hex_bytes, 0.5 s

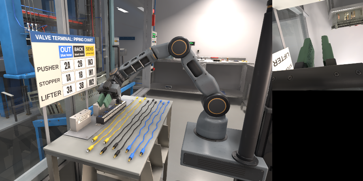R -147 255 735, -28 52 -81, 95 0 -32, 19. Base. Camera 408, 0 26 97, 100 -1 0

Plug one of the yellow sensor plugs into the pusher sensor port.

9DA80591E800800800CC3800800800
